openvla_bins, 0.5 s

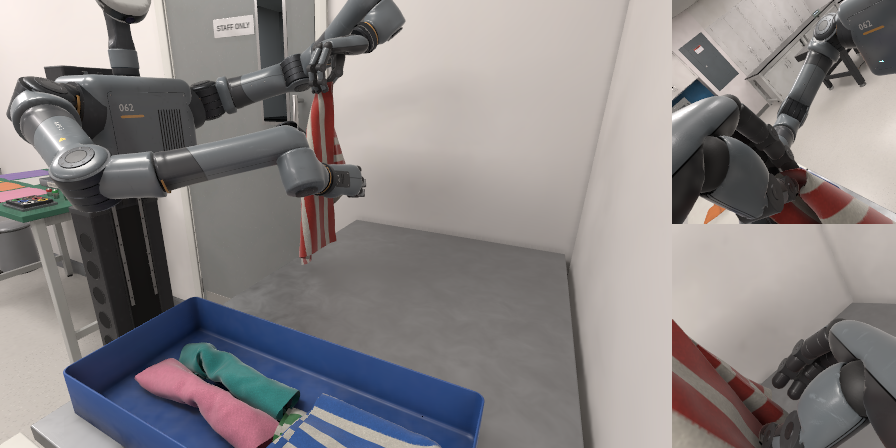R 7 -101 876, -16 6 99, 98 -6 16, 33, tips 16 22 124, 26 71 125, 6 71 125, -15 72 121. L -34 -304 825, -29 95 14, 80 16 58, 0, tips 16 -42 122, 24 -56 124, 6 -58 124, -13 -52 121. Base. Camera 1260, 0 -95 -32

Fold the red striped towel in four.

125 125 141 128 128 128 88 128 128 128 128 128 128 128 128 128 128 128 128 128 128 128 128 128 128 1 128 128 128 128 128 128 128 128 128 128 128 128 128 128 128
